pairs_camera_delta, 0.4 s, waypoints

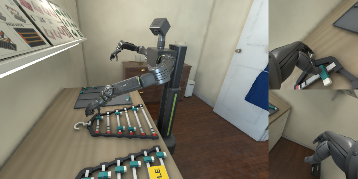R -236 -340 1417, -4 91 42, -100 -6 5, 36, tips 13 6 105, 12 72 106, 5 36 62, -8 34 56, -18 33 50. L -262 161 763, -17 90 39, 96 6 27, 36, tips 13 -6 104, 12 -72 105, 5 -37 62, -8 -34 55, -18 -33 50. Base. Camera 523, 4 -91 -42

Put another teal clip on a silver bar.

R: position x=+0 y=+0 z=+0 rotation rx=-0.1 ry=+0.0 rz=+0.0 grip=+1 thumb thumb_x=+0 thumb_y=+0 thumb_z=+0 index index_x=+0 index_y=+0 index_z=+0 middle middle_x=+0 middle_y=+0 middle_z=+0 ring ring_x=+0 ring_y=+0 ring_z=+0 little little_x=-1 little_y=+0 little_z=-1 | L: position x=-35 y=-72 z=+114 rotation rx=-0.3 ry=+7.7 rz=+1.1 grip=+2 thumb thumb_x=+0 thumb_y=+0 thumb_z=+0 index index_x=+1 index_y=-1 index_z=+0 middle middle_x=+0 middle_y=+0 middle_z=+0 ring ring_x=+0 ring_y=+0 ring_z=+0 little little_x=+0 little_y=+0 little_z=+0 | base forward=+0 left=+0 turn_left=+0.0
